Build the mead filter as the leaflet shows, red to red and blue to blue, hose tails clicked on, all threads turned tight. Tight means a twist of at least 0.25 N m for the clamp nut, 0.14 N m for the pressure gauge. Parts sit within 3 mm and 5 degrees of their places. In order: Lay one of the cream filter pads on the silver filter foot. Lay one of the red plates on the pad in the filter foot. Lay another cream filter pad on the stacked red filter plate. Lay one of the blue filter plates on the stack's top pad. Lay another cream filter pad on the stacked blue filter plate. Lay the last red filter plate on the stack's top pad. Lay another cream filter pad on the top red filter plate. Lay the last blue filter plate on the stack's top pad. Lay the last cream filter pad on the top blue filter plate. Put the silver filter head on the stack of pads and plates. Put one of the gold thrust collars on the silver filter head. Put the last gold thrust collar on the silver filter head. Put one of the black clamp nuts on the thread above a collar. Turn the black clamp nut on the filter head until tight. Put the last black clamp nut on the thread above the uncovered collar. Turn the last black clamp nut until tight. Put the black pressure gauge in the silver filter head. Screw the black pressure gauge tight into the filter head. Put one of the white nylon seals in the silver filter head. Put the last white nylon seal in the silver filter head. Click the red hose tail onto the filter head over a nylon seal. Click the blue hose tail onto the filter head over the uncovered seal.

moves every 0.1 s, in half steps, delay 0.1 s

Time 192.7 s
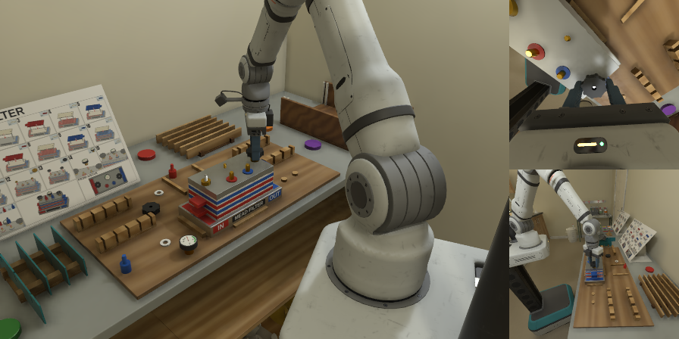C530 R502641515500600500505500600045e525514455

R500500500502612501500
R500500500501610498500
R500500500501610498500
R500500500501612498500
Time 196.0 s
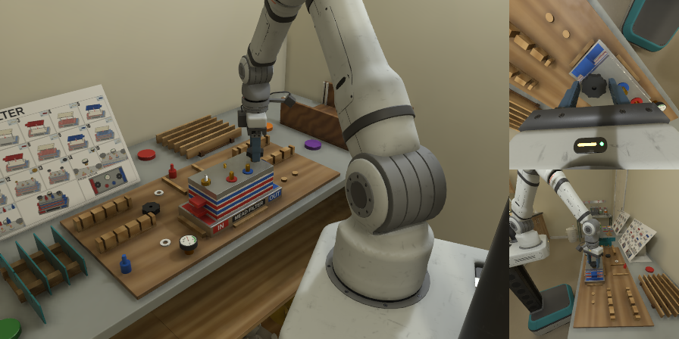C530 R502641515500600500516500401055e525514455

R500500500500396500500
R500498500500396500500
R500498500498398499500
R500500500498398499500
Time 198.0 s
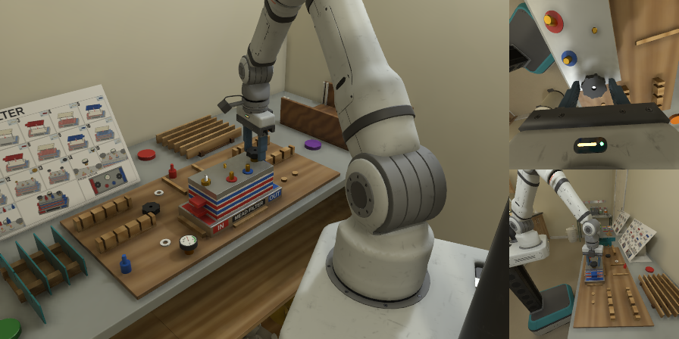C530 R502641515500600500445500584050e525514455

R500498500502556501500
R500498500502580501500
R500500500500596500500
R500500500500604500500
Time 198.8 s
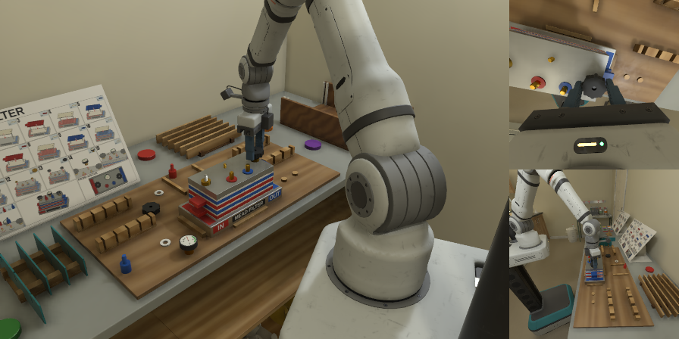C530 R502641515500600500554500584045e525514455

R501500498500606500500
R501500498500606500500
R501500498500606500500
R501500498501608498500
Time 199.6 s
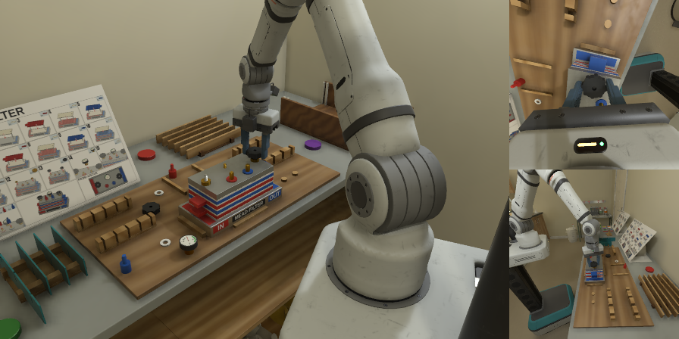C530 R502641515500600500583500445045e526514455

R498500499500606500500
R498500499500608500500
R498500499500606500500
R498500499500590500500
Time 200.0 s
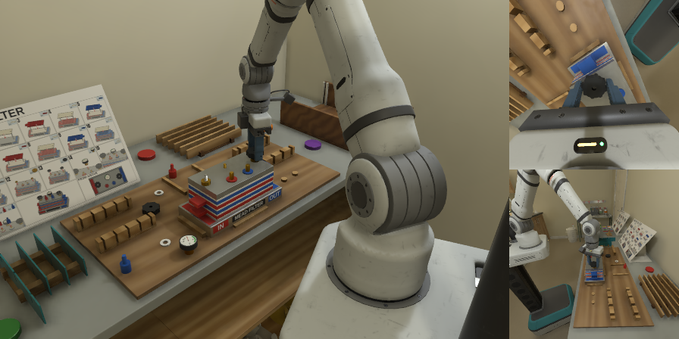C530 R502641515500600500520500402045e526514455

R498500499500570500500
R498500499500542500500
hold
hold
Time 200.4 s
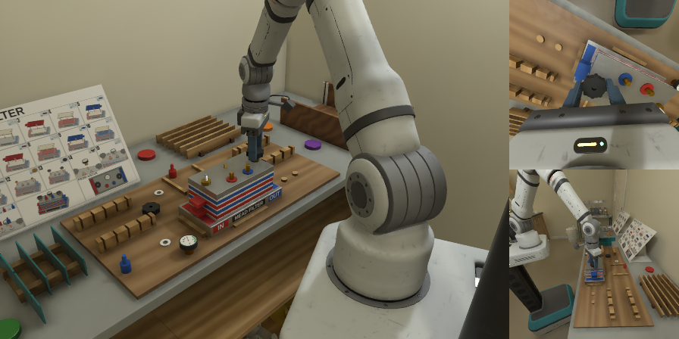C530 R502641515500600500471500404045e525514455

hold
R498498499502516501500
R498498499502526501500
R498498499500530500500
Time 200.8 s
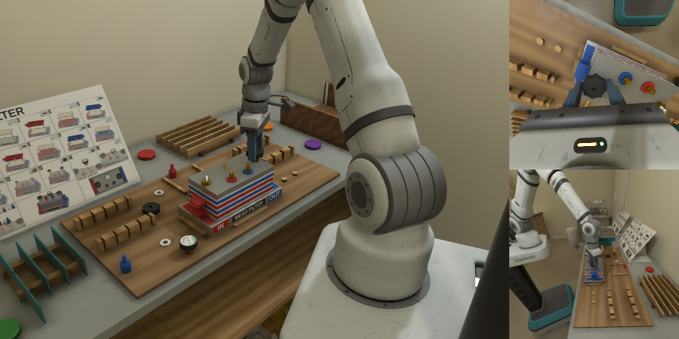C530 R502641515500600500466500406045e525514455

R498498499500530500500
R498498499500520500500
R498498499500510500500
hold
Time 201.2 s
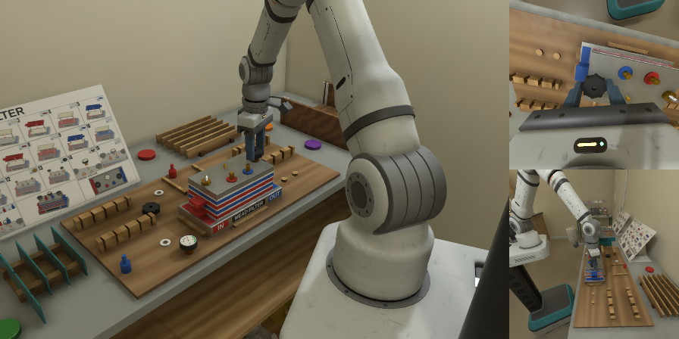C530 R502641515500600500451500413045e525514455

hold
R498498499502504501513
hold
hold
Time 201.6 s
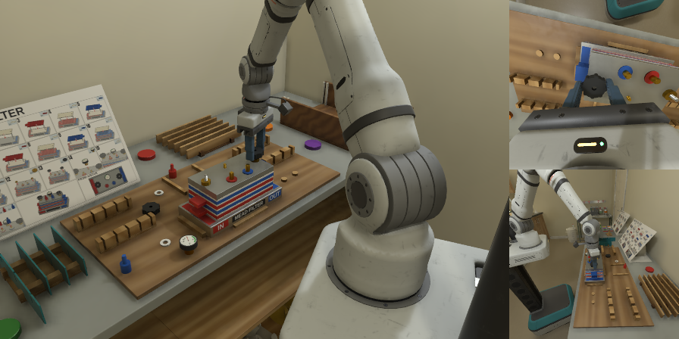C530 R502641515500600500450500414048e525514455

hold
R501500503500500500500
hold
R500500500
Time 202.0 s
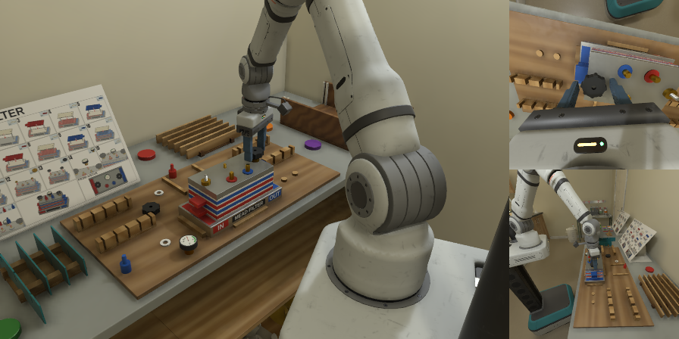C530 R502641515500600500449500414058e525514455

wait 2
R500494500
R498486499
R487474499500494500500
R471466502500488500500
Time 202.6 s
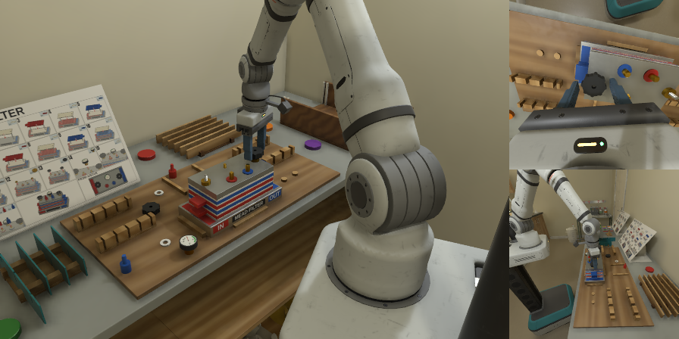C530 R502640515500600501449500414058e526513454

R450470502500478500500
R433478502500468500503
R425488499500464500500
R424494497500464500500
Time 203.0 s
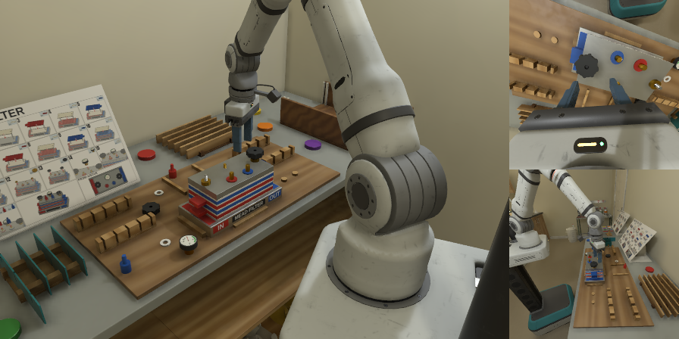C530 R492633515500600501463500407058e522512452

R427498494500464500500
R429502490500464500500
R432506487500464500500
R435510486500462500500
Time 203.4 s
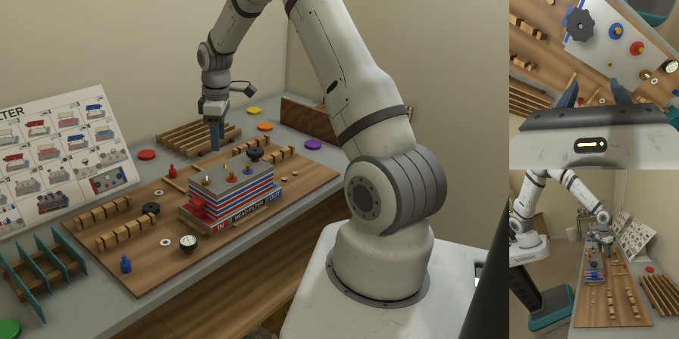C530 R476633514500600501490500401061e514516451

R438514483500462500503
R439518479499464502500
R442520478499464502500
R445522477500464500500
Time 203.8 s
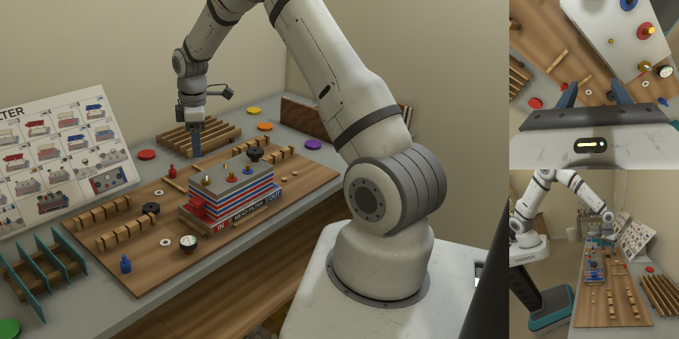C530 R462636510500600500518500402064e506520450

R448526474500464500500
R449530472500464500500
R450532468500464500500
R453536467500464500500
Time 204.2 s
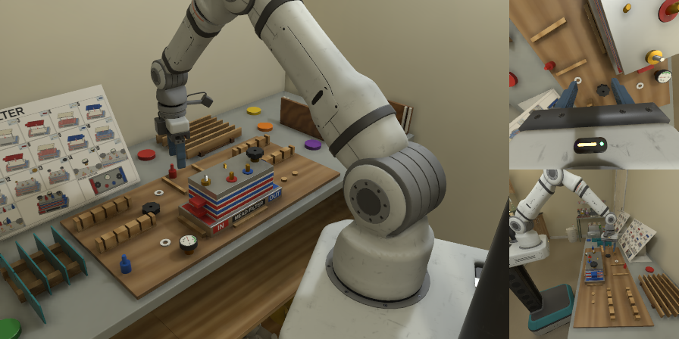C530 R450642505500600500544500410064e498525449

R454538468499464502500
R457540467499464502500
R460542465500464500500
R463544467500466500500
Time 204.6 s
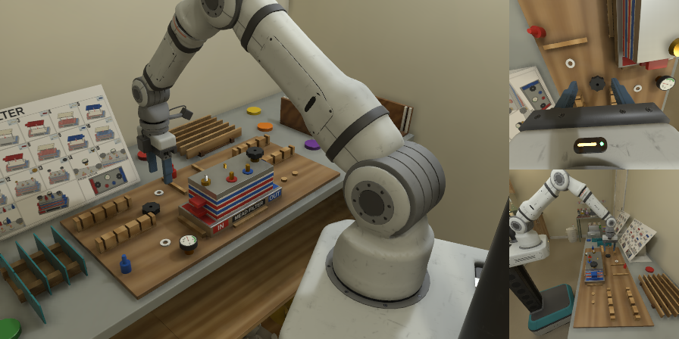C530 R440650498500600500567500426064e491530448

R472540477500476500500
R486536486500486500500
R494522493
R499512497
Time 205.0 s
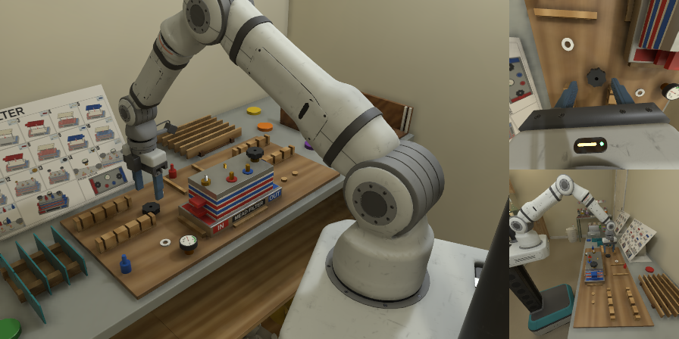C530 R434659492500600500580500439064e485536447

hold
hold
hold
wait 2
R501504498500498500500
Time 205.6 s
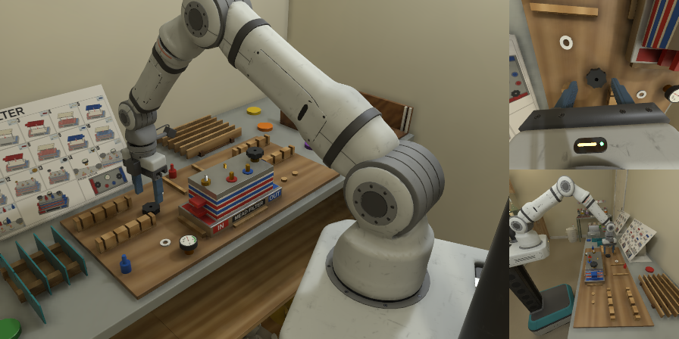C530 R434660492500600500580500440064e485537447

R501512496
R502526494500496500500
R503536493
R504538495500498500500
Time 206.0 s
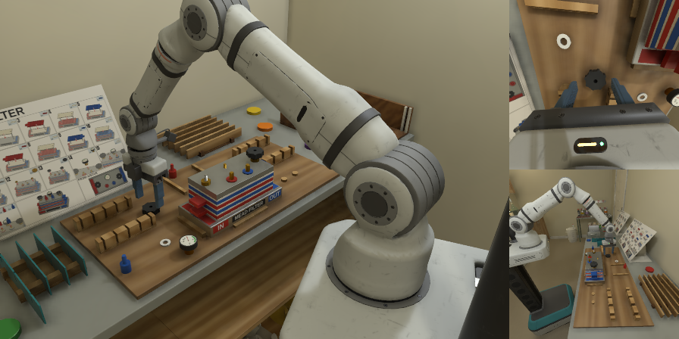C530 R434664491500600500581500442064e484539448

R503530499
R500520500
R500512500
hold
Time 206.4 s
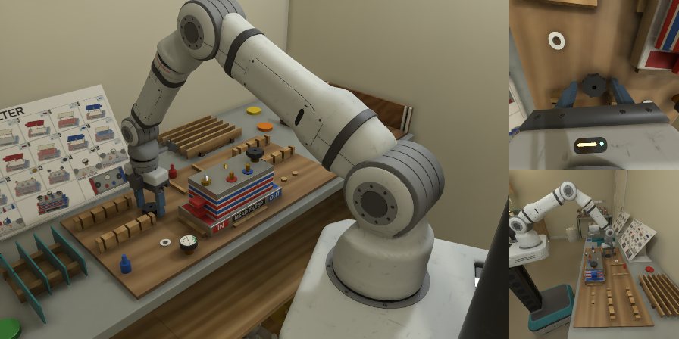C530 R434670491500600500581500442064e483543449

hold
R500500500500500500460
R500500500500498500460
R500500500500498500460
R500498500500500500460
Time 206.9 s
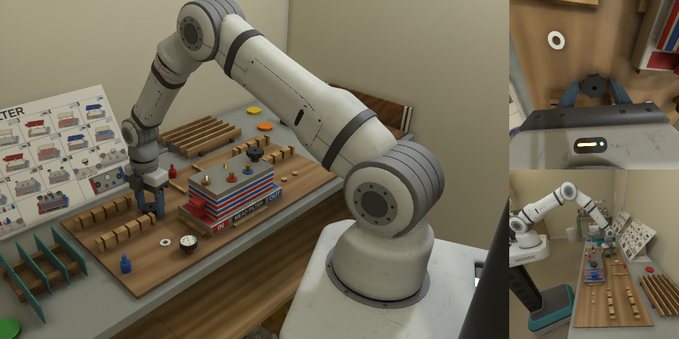C530 R434671491500600500582500443055e482543449

R500498500500502500460
R500500500499500502490
R500500500499500502490
R502498501500500500490
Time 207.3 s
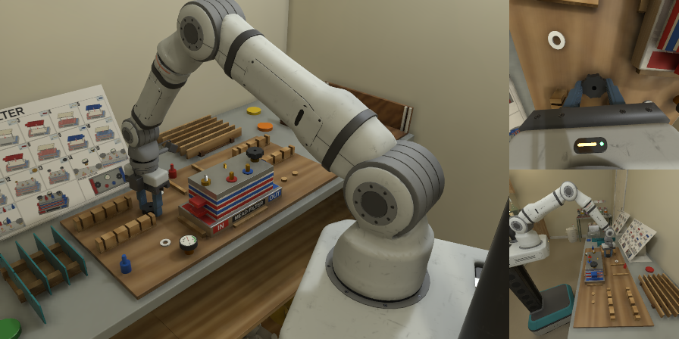C530 R434671491499600500582500442044e482543449

hold
hold
R501500498
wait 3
R500494500
R499486502
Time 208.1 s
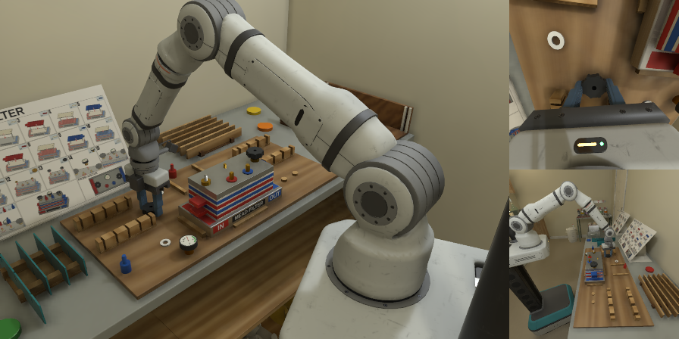C530 R435671491500600500582500442044e483543449

R503468508500494500500
R510450514500486500500
R518436520500476500500
R524430522500468500500
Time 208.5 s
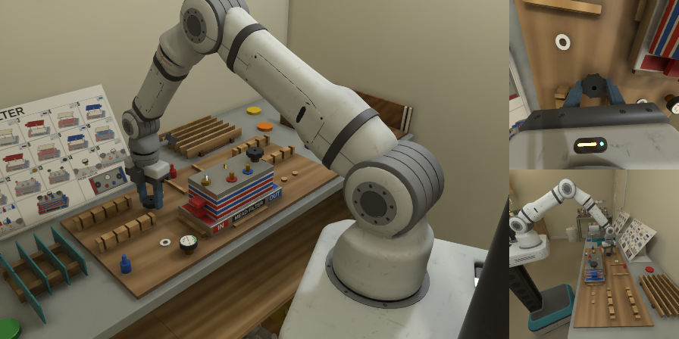C530 R435664492500600500584500446044e485539448

R532428517500464500500
R540428509501464498500
R545432500501464498500
R550438493498464499500
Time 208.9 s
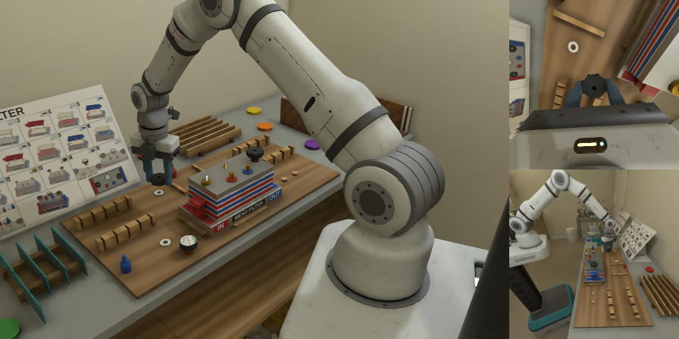C530 R442649496499600501595501470044e492528447

R554444486498462499500
R556450481500462500500
R560460478501464498500
R561470474499464497500
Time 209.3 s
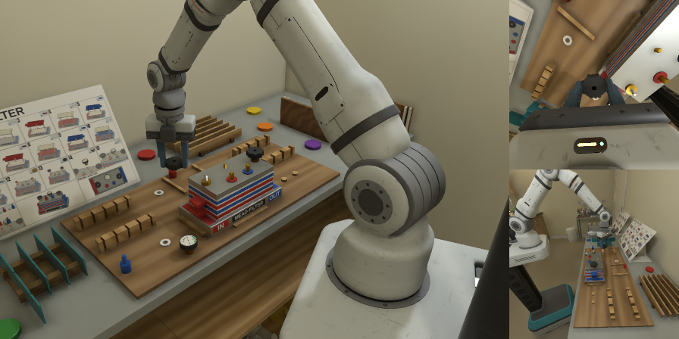C530 R453637493499600500600501497044e502516442

R561478474498464499500
R561486474500464500500
R550496476500470500500
R537504482500480500500
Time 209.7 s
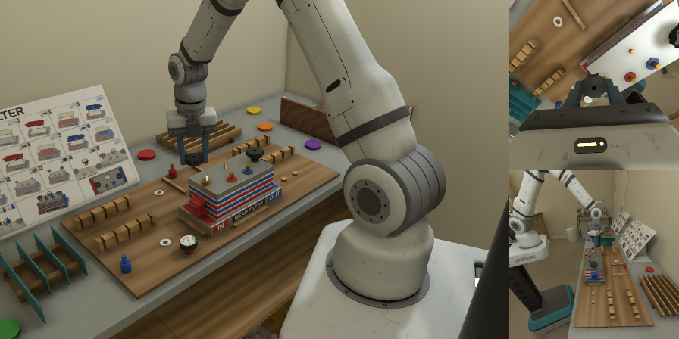C530 R467632488499600500597500524044e510507437

R519506490501490498500
R508504497499492497500
R500502500498472499500
R499502502500446500500
